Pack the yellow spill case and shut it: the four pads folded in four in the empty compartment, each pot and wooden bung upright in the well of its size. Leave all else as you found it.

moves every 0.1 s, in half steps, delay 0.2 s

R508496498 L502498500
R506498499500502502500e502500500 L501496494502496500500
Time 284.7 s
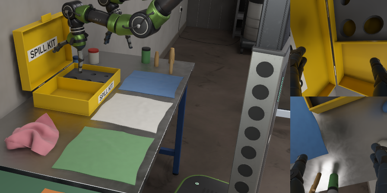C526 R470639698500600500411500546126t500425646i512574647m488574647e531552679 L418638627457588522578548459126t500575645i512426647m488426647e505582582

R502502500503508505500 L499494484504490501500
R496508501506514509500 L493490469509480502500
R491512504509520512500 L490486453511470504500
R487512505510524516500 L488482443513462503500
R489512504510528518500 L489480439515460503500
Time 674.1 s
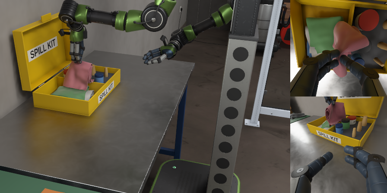C526 R509647656414537464462500592023t500480646i512519647m488520647e620576689 L431636616498600501527500596000t500510647i512494648m488494647e513577589

L491524459
L491524457500500498500
L489524457
L489524457
L490524459498500500500
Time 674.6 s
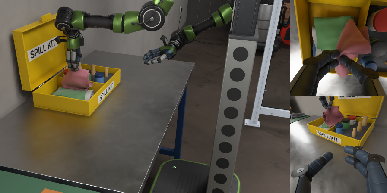C526 R509647656414537464462500592023t500480646i512519647m488520647e620576689 L428641607499600500527500596000t500510647i512494648m488494647e510576587

L491526459496500501500
L492526461494500501500
L492526461494500501500
L492526461494500501500
L492528461494500501500
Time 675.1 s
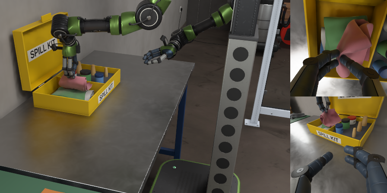C526 R509647656414537464462500592023t500480646i512519647m488520647e620576689 L426647599499600498527503596000t500510647i512494648m488494647e506574584

L492528463493500504500
L490530463491500504500
L493532465489500504500
L493532469488500502500
L497528474488500502500
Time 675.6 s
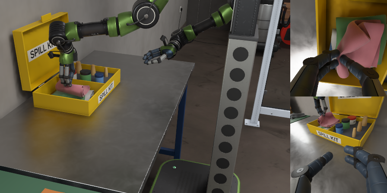C526 R509647656414537464462500592023t500480646i512519647m488520647e620576689 L423654590497600491527509596000t500510646i512494648m488494647e503572583

L496522480490500502500
hold
L501506494
hold
hold
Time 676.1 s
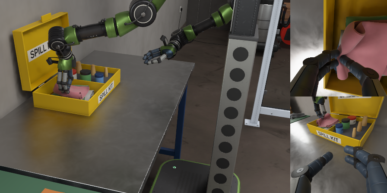C526 R509647656414537464462500592023t500480646i512519647m488520647e620576689 L422658587496599486527514595000t500510646i512494648m488494647e501571582

L502498500
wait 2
L502502502498500502500
L502508502
L502512502496500501500
L502512502
L502508502498500500500
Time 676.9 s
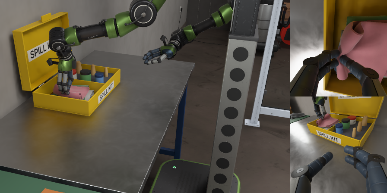C526 R509647656414537464462500592023t500480646i512519647m488520647e620576689 L422660587496599485527516595000t500510646i512494648m488494647e501571582

hold
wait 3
Lt500486494i500511495m500508496
Lt500496497i500501497m500499498
Lt500507498i500490498m500490499
Lt500510499i500488499m500487500
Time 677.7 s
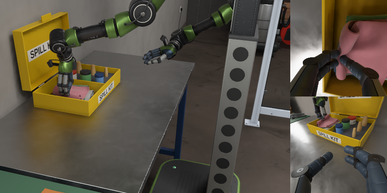C526 R509647656414537464462500592023t500480646i512519647m488520647e620576689 L422661587496599484527516595000t500510646i512494648m488494647e500571583

Lt500511500i500487500m500487500
Lt500506501i500493501m500493501
Li500497500m500498500
hold
hold
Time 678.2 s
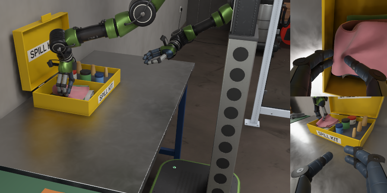C526 R509647656414537464462500592023t500480646i512519647m488520647e620576689 L422661587496599484527516595023t500521645i512481647m488480647e500571583

L502498500
L502498498
hold
L502496498
L502494498
L502494498
hold
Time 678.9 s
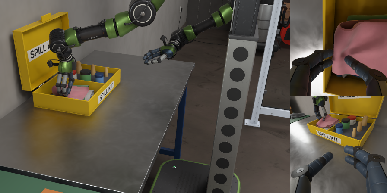C526 R509647656414537464462500592023t500480646i512519647m488520647e620576689 L422660586496599484527516595023t500521646i512481647m488481647e500571582

L502496500
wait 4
L502494500
L502488498
L502478498
L502470498
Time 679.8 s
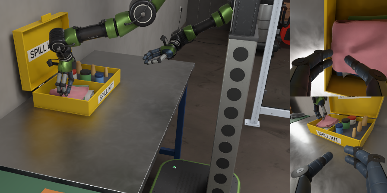C526 R509647656414537464462500592023t500480646i512519647m488520647e620576689 L422659586496599484527516595023t500521646i512481647m488481647e501571582

L502466498
L502462500
L504456501505506505500
L507448503511512512500
L514440507514518520500
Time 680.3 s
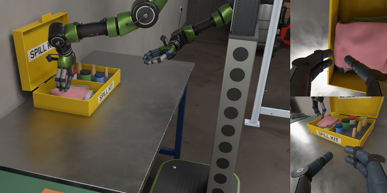C526 R509647656414537464462500592023t500480646i512519647m488520647e620576689 L422651586494599486528515595023t500521646i512481647m488481647e504573582

L521434514517522525500
L531434522520524527500
L537438529522524526500
L535450530519522523500
L530462526514518518500
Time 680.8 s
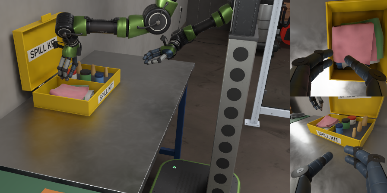C526 R509647656414537464462500592023t500480646i512519647m488520647e620576689 L426640589478597500539509592023t500521646i512481647m488481647e517579582

L520478518508510511500
L510488510
hold
hold
hold
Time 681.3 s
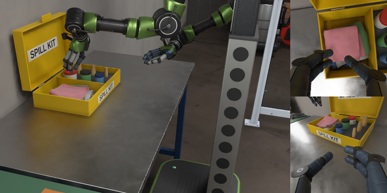C526 R509647656414537464462500592023t500480646i512519647m488520647e620576689 L429635593470595508545507589023t500521646i512481647m488481647e524581582

L501488504499506504500t500506500i500493500m500493500
L502478508496512511500
L499464515493520518500
L498454521492524522500
L495446524491528524500
L493444526491530524500
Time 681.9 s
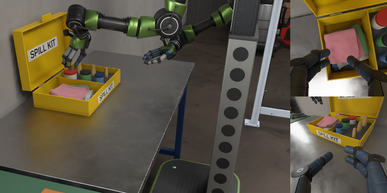C526 R509647656414537464462500592023t500480646i512519647m488520647e620576689 L429630595463593508552513584035t500526646i512474647m488474647e526582583

L491446526489532527500
L490448529489532527500
L490448529489530527500
L490448531491530526500
L488450531491530526500
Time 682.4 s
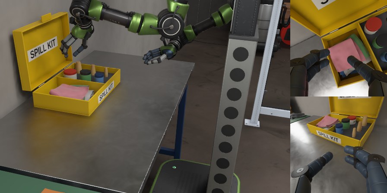C526 R509647656414537464462500592023t500480646i512519647m488520647e620576689 L426618601447584512566532568036t500527646i512474647m488474647e528582584

L488454531489532527500
L487456533486530523500
L485456536482530522500
L483456538480528521500
L484458540478528521500
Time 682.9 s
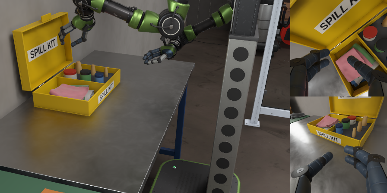C526 R509647656414537464462500592023t500480646i512519647m488520647e620576689 L423609607438576517572548551036t500527646i512474647m488474647e528582586

L484460542476528521500
L483462544475528519500
L481462545475528519500
L479462545475528519500
L474462544476528521500
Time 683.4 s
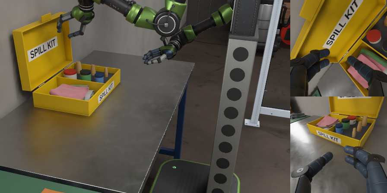C526 R509647656414537464462500592023t500480646i512519647m488520647e620576689 L419601616430570518572565526036t500527646i512474647m488474647e524581589

L470462543476528521500
L465464540475526519500
L461464539475526517500
L458464535476522511500
L454466534479520506500
